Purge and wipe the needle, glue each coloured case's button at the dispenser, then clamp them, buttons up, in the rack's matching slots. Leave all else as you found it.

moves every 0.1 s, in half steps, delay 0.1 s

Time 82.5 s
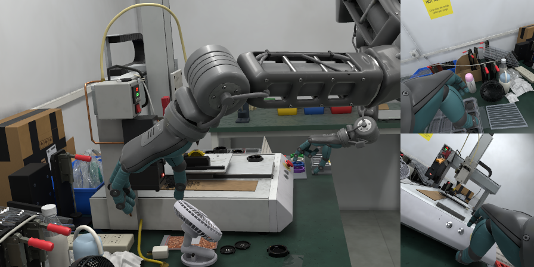C514 R580625633448585509419447525042t515507624i515586625m507543574r490540566e645524671 L480564424499595532600500503060t515491625i521416625m505416625r487415622e587523442

R492470494508480496500t500512500i500488500
R488456494510472494500i500488500
R484450490512468494500t500511500i500488500
R482448490512464494500t500509500i500490500
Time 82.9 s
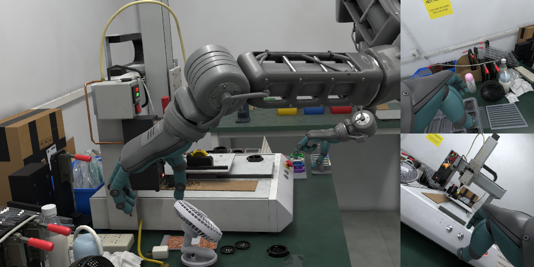C514 R578618632450586507414449510026t515518624i515575625m507543574r490540566e646516677 L480564424499595532600500503060t515491625i521416625m505416625r487415622e587523442

R478448490512462496500t500508500i500495500
R472452488514464496500t500501500
R464454486514464494500t501503499i501494499r500500499
R454458484512464494500t500503500i500498500r500500501
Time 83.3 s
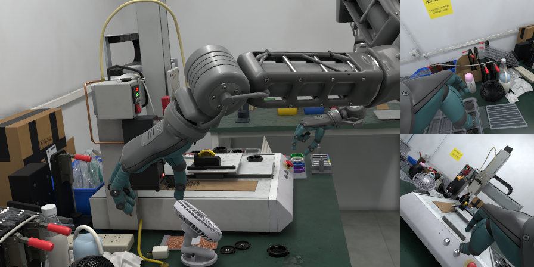C514 R573608629452588503413453483016t515524624i515568625m507543574r490540566e647507683 L480564424499595533600500503060t515491625i521416625m505416625r487415622e587523442

R444464485512462494500t500503499i500497499r500500499e478472518
R432470481512464494500t500507499i500494499m500500498r500500498e466484514
R422474479514464494500t500501500i500499500m499500500r499500500 L498500500
R418476479514464494500t500504500i500496500m500500499r500500499
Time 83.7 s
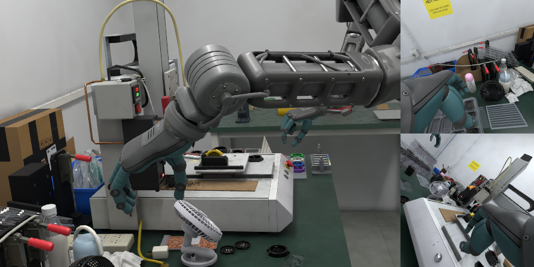C514 R561601626456590499419460457008t515530623i516562624m507543573r490540564e641503686 L480564424499595532600500503060t515491625i521416625m505416625r487415622e587523442

R416478479512464494500t500498501i500504501m500500501r500500502
R416476477512464494500
R416476477512464494500
R416476477512462494500i499502500
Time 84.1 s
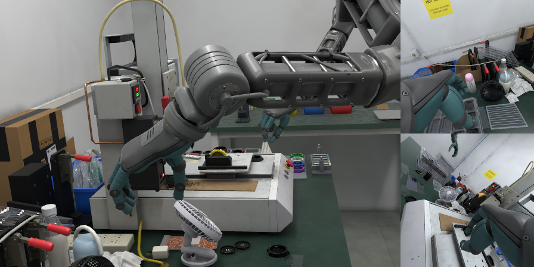C514 R544597621461592497431469434010t515529624i516565625m507543574r490540566e626502688 L480564424499595532600500503060t515491625i521416625m505416625r487415622e587523442

R418478479514462494500
R420482483514464494500
R420488487514464494500
R422496489514464494500
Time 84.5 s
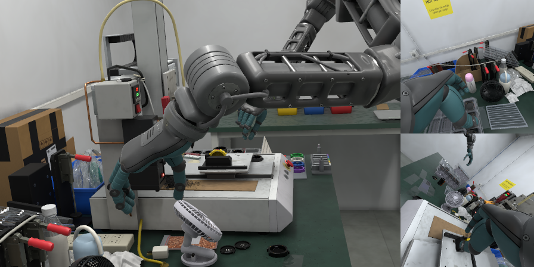C514 R527593617466594496450478416011t515528624i515566625m507543574r490540566e601493687 L480564425499595532600500503060t515491625i521416625m505416625r487415622e587523442

R422500491514464494500
R426508493514466492500
R430512497514466494500e430508455
R444510497510472496500e452516463
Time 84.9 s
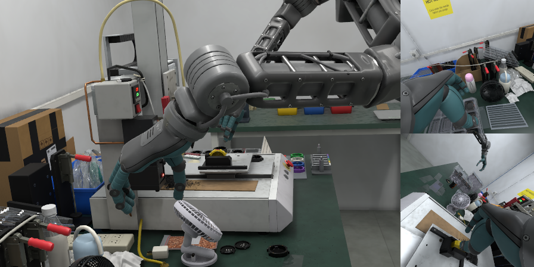C514 R512593616471596497472489405011t515528624i515566625m507543574r490540566e583490678 L480564425499595532600500503060t515491625i521416625m505416625r487415622e587523442

R462508498508482496500e470516472
R482504500504492498500e482506484
R494502500
hold
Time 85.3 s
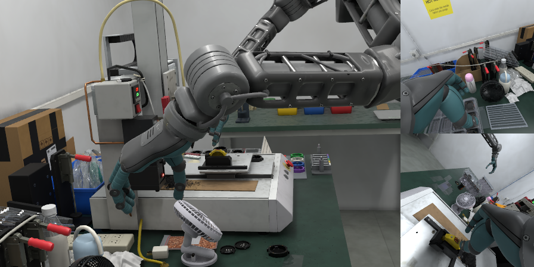C514 R505595616473596498484493402011t515528624i515566625m507543574r490540566e579492675 L480564424499595532600500503060t515491625i521416625m505416625r487415622e587523442

hold
hold
R500506502
R498514506
R496520508500498500500
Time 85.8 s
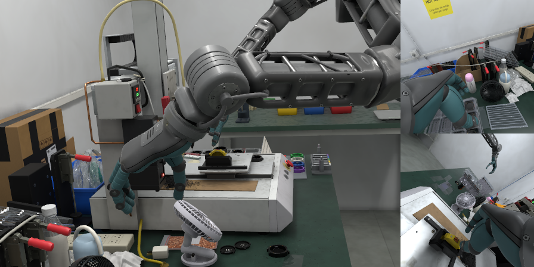C514 R505595616473596498483493402011t515528624i515566625m507543574r490540566e579493674 L480564425499595532600500503060t515491625i521416625m505416625r487415622e587523442

R496522508
R498522504
R498522502
R498518500
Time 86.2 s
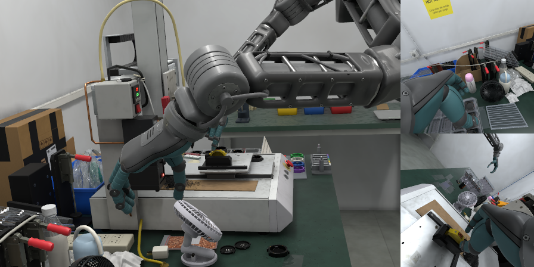C514 R504600617473596498484493401011t515528624i515566625m507543574r490540566e579498673 L480564424499595532600500503060t515491625i521416625m505416625r487415622e587523442

R500512500
hold
R500502502
hold
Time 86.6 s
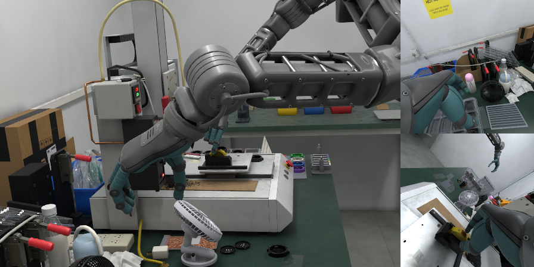C514 R504602617473596498484493401011t515528624i515566625m507543574r490540566e579499672 L480564424499595532600500503060t515491625i521416625m505416625r487415622e587523442

hold
Rt500505500i501495500
hold
Rt500505500
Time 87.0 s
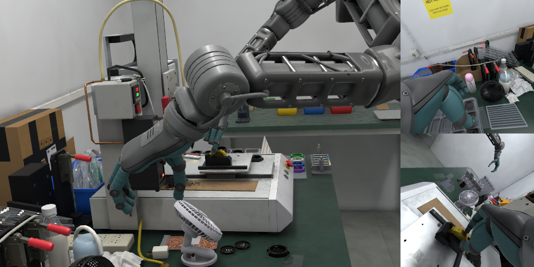C514 R504602617473596498484493401006t515531624i516562625m507543574r490540566e579499672 L480564424499595532600500503060t515491625i521416625m505416625r487415622e587523442

Rt500504500i500495500
Rt500504500
Rt500504500i500495500
Rt500503499i500497499r500500499
